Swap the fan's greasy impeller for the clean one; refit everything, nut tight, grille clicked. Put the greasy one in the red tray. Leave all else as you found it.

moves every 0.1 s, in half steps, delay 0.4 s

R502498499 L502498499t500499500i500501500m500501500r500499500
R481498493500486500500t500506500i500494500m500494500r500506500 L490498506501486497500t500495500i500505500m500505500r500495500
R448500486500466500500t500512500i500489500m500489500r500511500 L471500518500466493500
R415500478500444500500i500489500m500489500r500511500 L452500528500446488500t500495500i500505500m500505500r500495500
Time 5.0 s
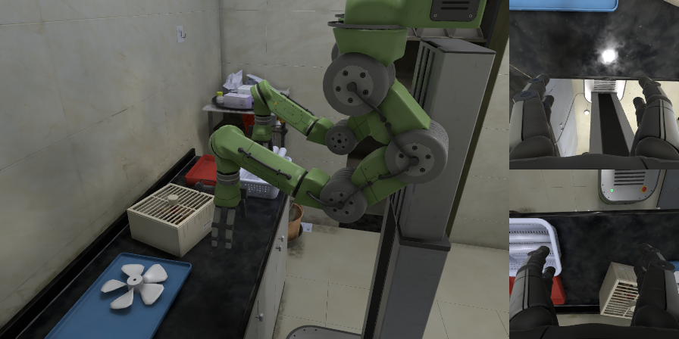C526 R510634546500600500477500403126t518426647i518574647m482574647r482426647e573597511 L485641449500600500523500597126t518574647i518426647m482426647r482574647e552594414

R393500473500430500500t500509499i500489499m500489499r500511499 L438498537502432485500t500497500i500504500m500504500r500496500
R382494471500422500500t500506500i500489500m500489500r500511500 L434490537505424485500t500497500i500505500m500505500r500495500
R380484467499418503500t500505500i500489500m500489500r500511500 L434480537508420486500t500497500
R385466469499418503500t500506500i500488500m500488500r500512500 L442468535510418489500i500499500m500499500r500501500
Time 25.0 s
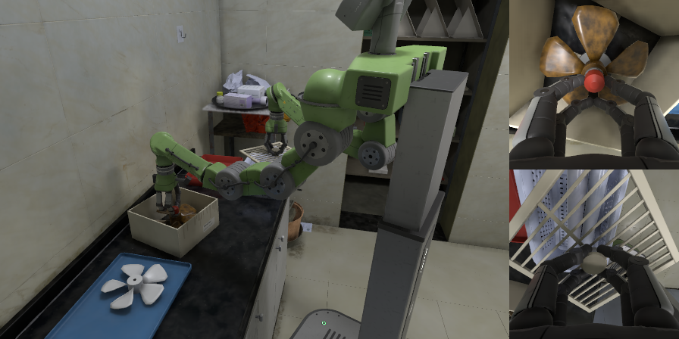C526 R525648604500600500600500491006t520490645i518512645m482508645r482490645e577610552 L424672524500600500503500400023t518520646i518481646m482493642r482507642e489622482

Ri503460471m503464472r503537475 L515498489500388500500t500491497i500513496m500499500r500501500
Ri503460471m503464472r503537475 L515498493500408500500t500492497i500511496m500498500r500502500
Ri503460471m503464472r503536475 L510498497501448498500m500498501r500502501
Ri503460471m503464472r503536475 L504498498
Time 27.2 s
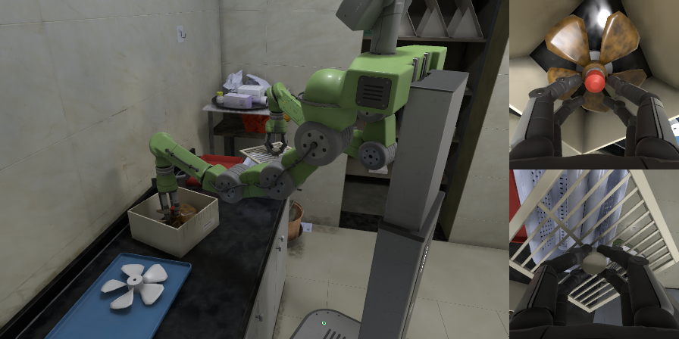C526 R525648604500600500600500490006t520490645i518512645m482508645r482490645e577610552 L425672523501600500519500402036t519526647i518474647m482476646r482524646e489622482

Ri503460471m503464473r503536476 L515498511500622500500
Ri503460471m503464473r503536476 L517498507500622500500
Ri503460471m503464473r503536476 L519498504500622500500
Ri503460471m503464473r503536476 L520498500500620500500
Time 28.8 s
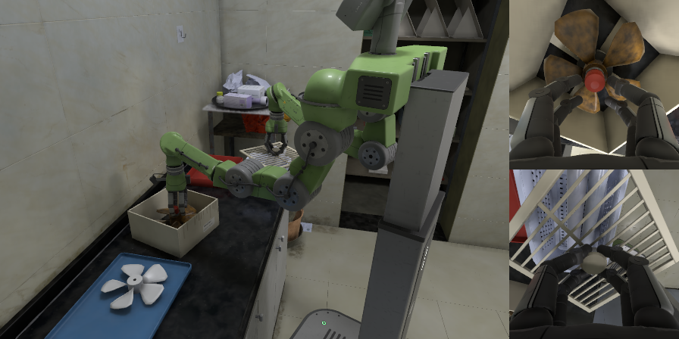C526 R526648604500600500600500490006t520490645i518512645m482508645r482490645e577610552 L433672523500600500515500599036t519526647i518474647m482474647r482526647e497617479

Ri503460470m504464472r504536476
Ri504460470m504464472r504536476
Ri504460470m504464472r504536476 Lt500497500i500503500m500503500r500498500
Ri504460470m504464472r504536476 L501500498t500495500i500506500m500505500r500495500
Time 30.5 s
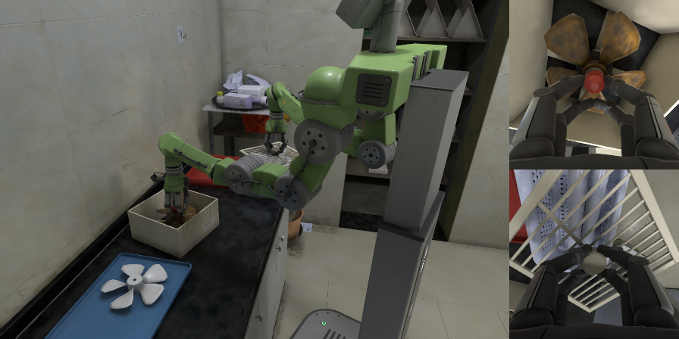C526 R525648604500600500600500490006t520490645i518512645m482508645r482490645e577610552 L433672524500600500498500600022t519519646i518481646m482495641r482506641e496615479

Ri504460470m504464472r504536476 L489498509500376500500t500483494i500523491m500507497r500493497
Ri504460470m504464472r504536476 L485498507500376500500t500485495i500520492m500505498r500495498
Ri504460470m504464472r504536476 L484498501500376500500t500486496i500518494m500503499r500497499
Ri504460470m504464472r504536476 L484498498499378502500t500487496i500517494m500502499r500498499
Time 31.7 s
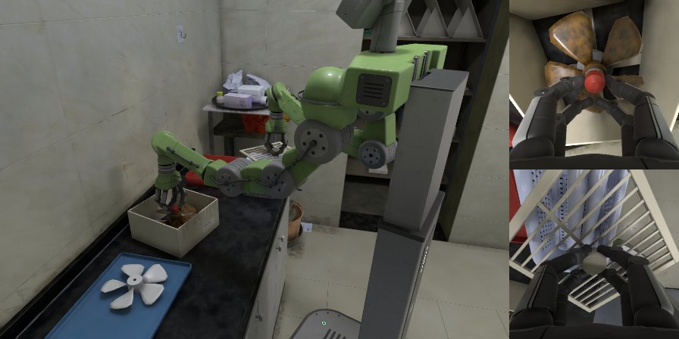C526 R526648604500600500600500490006t520490645i518512645m482508645r482490645e577610552 L425671526500600500454500411024t519520647i518480647m482491644r482510644e489619483

Ri504460470m504464472r504536476 L510498483500376500500t500492498i500510497m500499500r500501500
Ri504460470m504464472r504536476 L513498482500376500500t500489496i500515495m500506497r500494497
Ri504460470m504464472r504536476 L515500486500378500500t500488496i500516495m500507497r500492497
Ri504460470m504464472r504536476 L517500490500382500500r500494498
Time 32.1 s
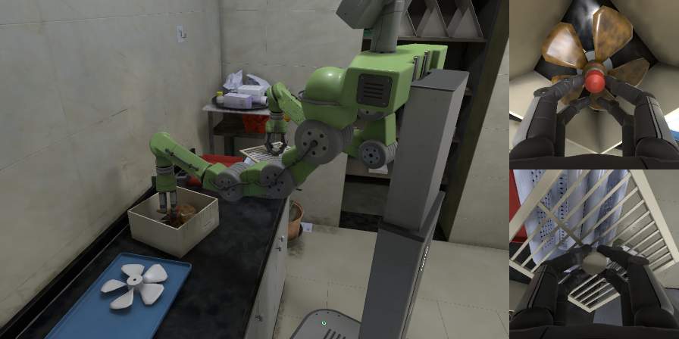C526 R526648604500600500600500490006t520490645i518512645m482508645r482490645e577610552 L425671522500600500538500408025t519521647i518480647m482488645r482513645e489622481

Ri504460470m504464472r504536476 L512498494500420500500
Ri504460470m504464472r504536476 Lt500490496i500514495m500500501r500501500
Ri504460470m504464472r504536476 L502498497500494500500t500491497i500513496m500498501r500502501
Ri504460470m504464472r504536476 Lt500492497i500511496m500497501r500503501
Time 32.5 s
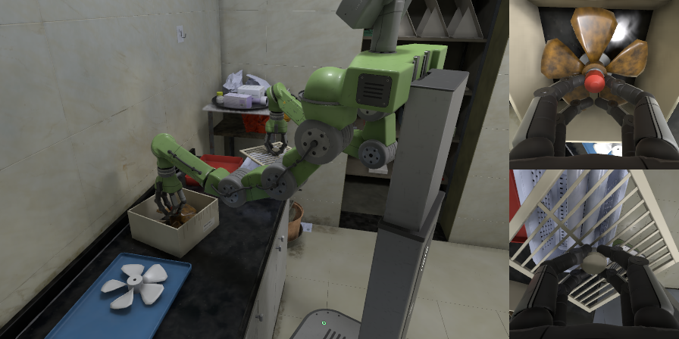C526 R526648604500600500600500490006t520490645i518512645m482508645r482490645e577610552 L428671520500600500598500478024t518520647i518480647m482493642r482507642e491626479

Ri504459470m504464472r504536476 Li500511497m500497501
Ri504459470m504464472r504536476 Lt500494498i500508498
Ri504459470m504464472r504536476 Lt500498499i500503499m500501500r500499500
Ri504459470m504464472r504536476 Lt500501500i500499500
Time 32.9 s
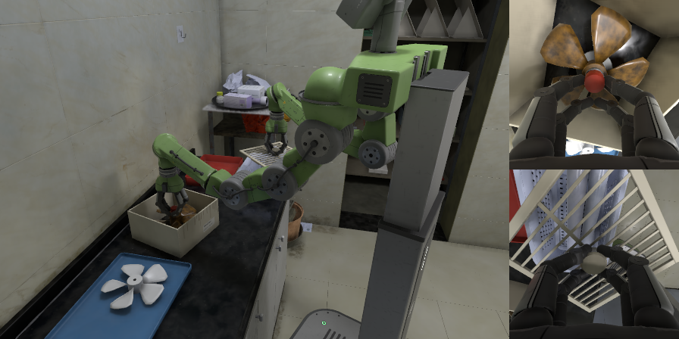C526 R525648604500600500600500490006t520490645i518512645m482508645r482490645e577610552 L428671520500600500599500484024t518520647i518480647m482491643r482509643e492627479

Ri504459470m504464472r504536476 Lt500501500m500500499r500500499
Ri504459470m504464472r504536476 L501498498500506500500t500502500i500499500m500499500r500502500
Ri504459470m504464472r504536476 L494498501500544500500t500502500i500498500m500497500r500503500
Ri504459470m504464472r504536476 L489498505500590500500t500505500i500495500m500493501r500508501
Ri504459470m504464472r504536477 L487498508500616500500t500505500i500495499m500487502r500512502
Ri504459470m504464472r504536477 L490500510500622500500t500503499i500497499m500487502r500512502
Ri504459470m504464472r504536477 L492498514500622500500t500500499m500490502r500509502
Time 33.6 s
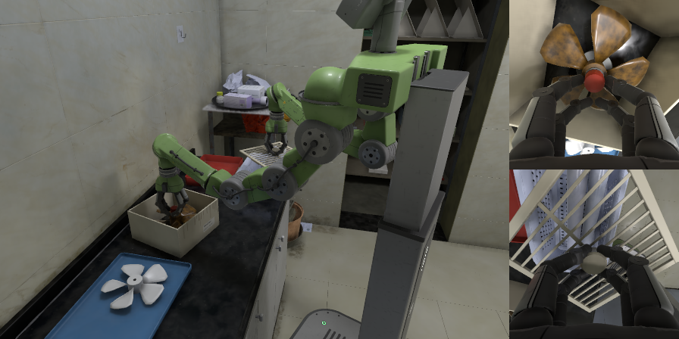C526 R525648604500600500600500491006t520490645i518512645m482508645r482490645e577610552 L428671519500600500598500480029t518523647i518477647m482491643r482510643e492626479

Ri504459470m504464472r504536476 L497498515500622500500t500499500i500501500r500505502
Ri504459470m504464472r504536476 L500496517502620501500m500497501r500503501
Ri504459470m504464472r504536476 L503498517502620501500r500502501
Ri504459470m504464472r504536477 L507498515500622500500
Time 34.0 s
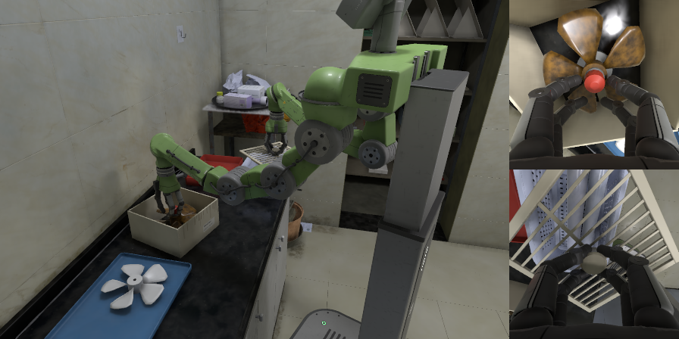C526 R525648604500600500600500491006t520490645i518512645m482508645r482490645e577610552 L425672521500600500553500415038t518527647i518473647m482479645r482522645e489622481

Ri504459470m504464472r504536477 L511498513500622500500
Ri504459470m504464472r504536477 L515498511500622500500m500499500
Ri504459470m504464472r505536477 L516498509500622500500
Ri504459470m504464472r505536477 L518498506500622500500
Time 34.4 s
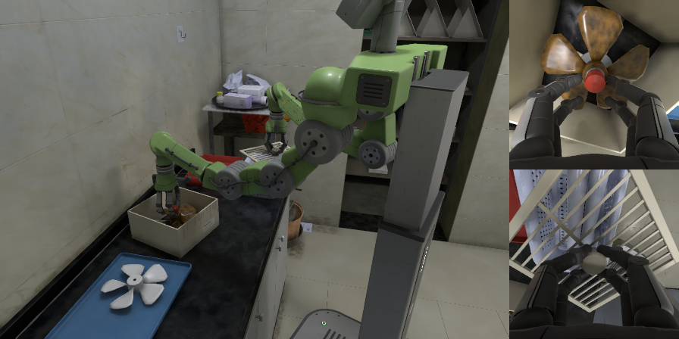C526 R526648604500600500600500490006t520490645i518512645m482508645r482490645e577610552 L425672525500600500470500405036t518526647i518474647m482475646r482525646e489619483

Ri504459470m504464472r505536477 L520498502500622500500
Ri504459470m504464472r505536477 L521498498500622500500
Ri504459470m504464472r505536477 L519498494500622500500
Ri504459470m504464472r505536477 L517498490500622500500
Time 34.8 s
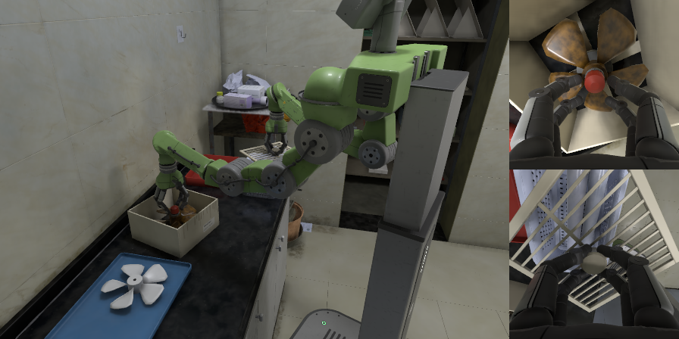C526 R526648604500600500600500490006t520490645i518512645m482508645r482490645e577610552 L427671528500600500407500462036t518526647i518474647m482474646r482526647e491618484

Ri504459470m504464472r505536477 L515500486501622498500
Ri504459470m504464472r505536477 L513498482501622498500
Ri504459470m504464472r505536477 L508498481500622500500
Ri504459470m504464472r505536477 L506498482500622500500
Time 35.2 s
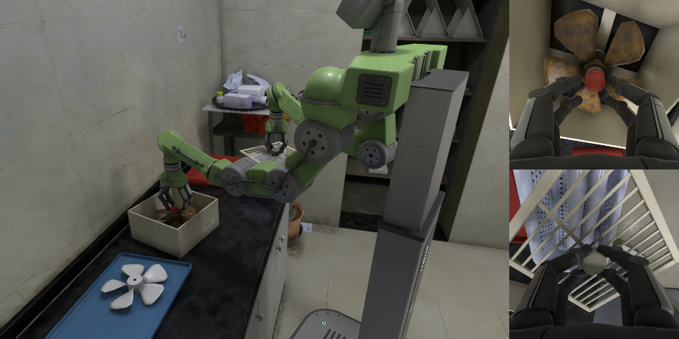C526 R526648604500600500600500490006t520490645i518512645m482508645r482490645e577610552 L431671527500600500417500556036t518526647i518474647m482474646r482526647e494618482

Ri504459470m504464472r505536477 L501498481500622500500
Ri504459470m504464472r505536477 L500500480500622500500
Ri504459470m504464472r505536477 L496498482500616500500
Ri504459470m504464472r505536477 L497498488500578500500
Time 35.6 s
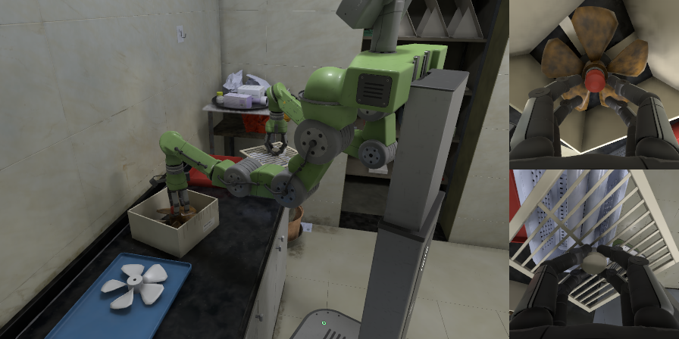C526 R526648604500600500600500490006t520490645i518512645m482508645r482490645e577610552 L433671524500600500490500599036t518526647i518474647m482474646r482526647e496617480

Ri504459470m504464472r505536477
Ri504459470m504464472r505536477 L502500497500506500500
Ri504459470m504464472r505536477
Ri504459470m504464472r505536477
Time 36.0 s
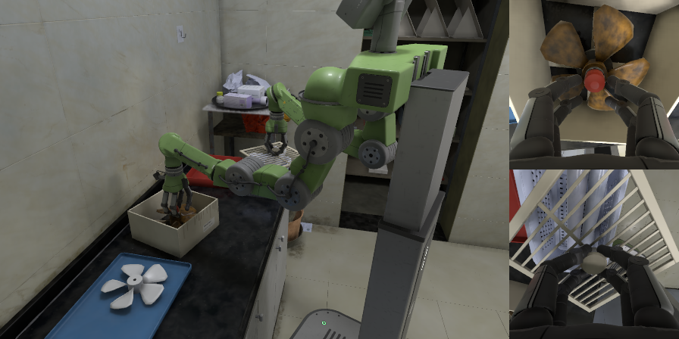C526 R526648604500600500600500490006t520490645i518512645m482508645r482490645e577610552 L432671521500600500558500582036t518526647i518474647m482474646r482526647e497614478

Ri504459470m504464472r505536477 Lt500497500i500502500m500502500r500498500
Ri504459470m504464472r505536477 Lt500495500i500505500m500505500r500495500
Ri504459470m504464472r505536477 L502498501t500495500i500505500
Ri504459470m504464472r505536477 Lt500495500i500505500m500505500r500495500
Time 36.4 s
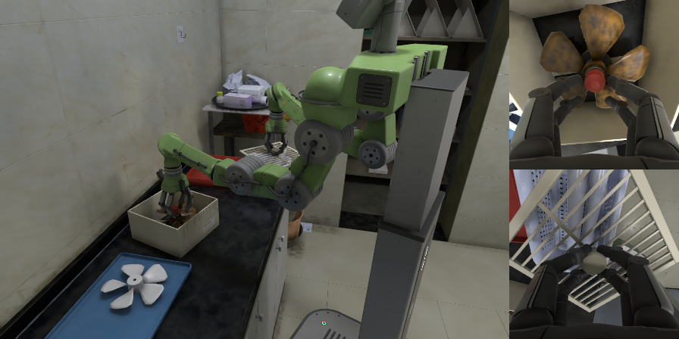C526 R526648604500600500600500490006t520490645i518512645m482508645r482490645e577610552 L432671521500600500563500577035t518526647i518475647m482474646r482526647e497614478

Ri504459470m504464472r505536477 Lt500495500i500505500m500505500r500495500
Ri504459470m504464472r505536477 Lt500494498i500508498m500507498r500492498
Ri504459470m504464472r505536477 L501498498502494501500t500481491i500528487m500526488r500474488
Ri504459470m504464472r505536477 L505498504502456501500t500471484i500541475m500537477r500462477
Ri504459470m504464472r505536477 L507498510500410500500t500476488i500535481m500526486r500474485
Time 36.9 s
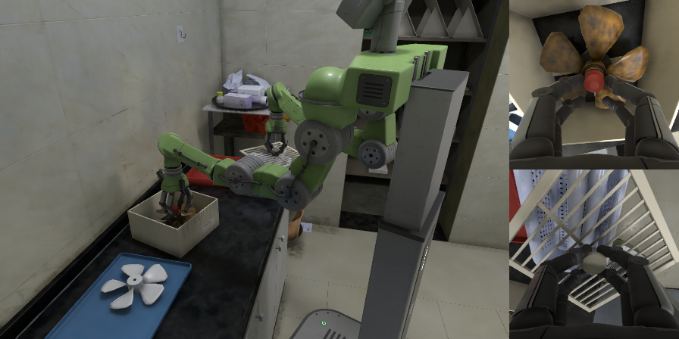C526 R525648604500600500600500490006t520490645i518512645m482508645r482490645e577610552 L432671521500600500563500578026t518521647i518479647m482479646r482521647e497614478

Ri504459470m504464472r505536477 L507496515500384500500t500478491i500532485m500515493r500485493
Ri504459470m504464472r505536477 L504496515500378500500t500480492i500529487m500512495r500488495
Ri504459470m504464472r505536477 L501496516502378501500t500482493i500527489m500510496r500490496
Ri504459470m505464472r505536477 L497496515502378501500t500483494i500524491m500508497r500492497
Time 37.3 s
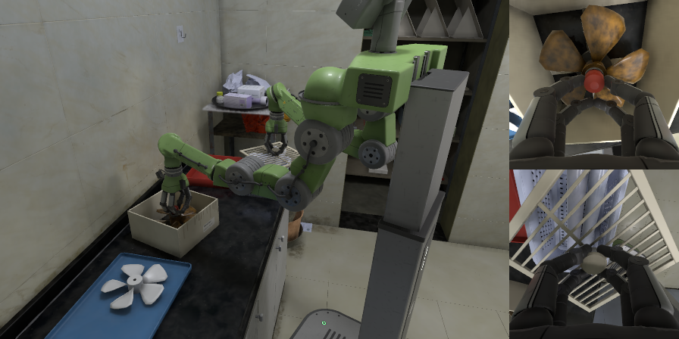C526 R525648604500600500600500490006t520490645i518512645m482508645r482490645e577610552 L433672522500600500546500589021t518518646i518481646m482495640r482505640e497615479

Ri504459470m505464472r505536477 L492496514500378500500t500486495i500521492m500505498r500495498
Ri504459470m505464472r505536477 L491496513500376500500t500487495i500518493m500503499r500497499
Ri504459470m505464472r505536477 L489498509500378500500t500490496i500515495m500500501r500500501
Ri504459470m505464472r505536477 L486498505500378500500t500492497i500512496m500497501r500503501
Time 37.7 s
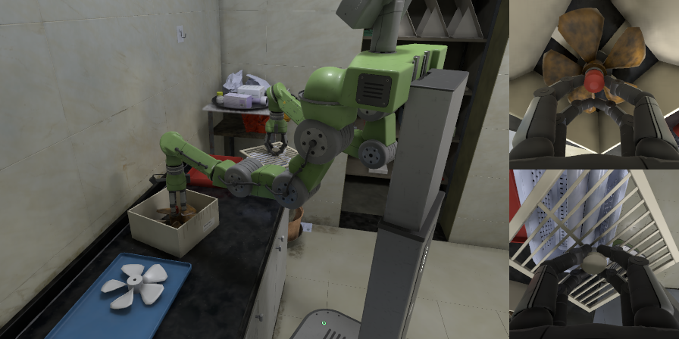C526 R525648604500600500600500490006t520490645i518512645m482508645r482490645e577610552 L433672525500600500462500593021t518519646i518481646m482494641r482505642e495618481

Ri504459470m505464472r505536477 L484498501500378500500t500493498i500510497m500496502r500504501
Ri504459470m505464472r505536477 L484498498499376502500t500494498i500508497m500495501r500505501
Ri504459470m505464472r505536477 L485498494499378502500t500493498i500509497m500497501r500503501
Ri504459470m505464472r505536477 L486498492500376500500t500492498i500510497m500499500r500500501
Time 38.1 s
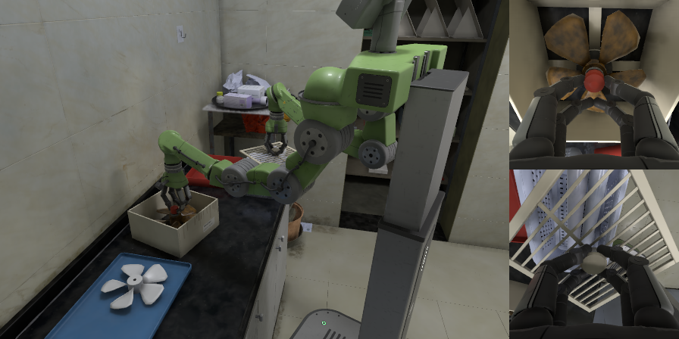C526 R525648604500600500600500491006t520490645i518512645m482508645r482490645e577610552 L430671528500600500405500531022t518519647i518481647m482493643r482507643e492618483

Ri504459470m505464472r505536477 L489496487502378501500t500489497i500513496m500504499r500496499
Ri504459470m505464472r505536477 L492498484502378501500t500488496i500515495m500506498r500494498
Ri504459470m505464472r505536477 L494498481500376500500t500489496i500514495m500504498r500496498
Ri504459470m505464472r505536477 L498498482500376500500t500491497i500510497m500499500r500501500
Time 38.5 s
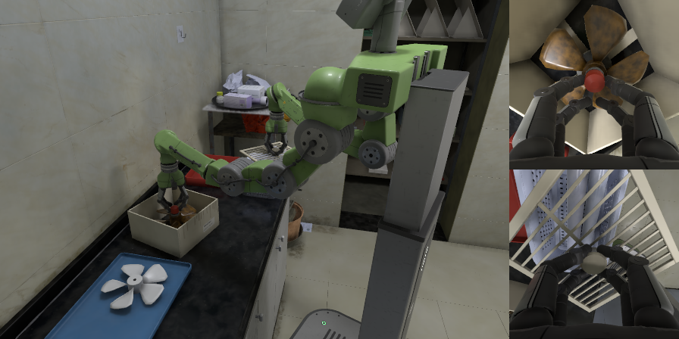C526 R526648604500600500600500491006t520490645i518512645m482508645r482490645e577610552 L426671527500600499422500437023t518520647i518481647m482489644r482511644e489619484

Ri504459470m505464472r505536477 L501498481500378500500t501493498i500508498m500495502r500505502
Ri504459470m505464472r505536477 L506498482500378500500t501494498i499506498m500494502r500506502
Ri504459470m505464472r505536477 L510498483500378500500m500495502
Ri504459470m505464472r505536477 L513498485500376500500t500494498r500503501
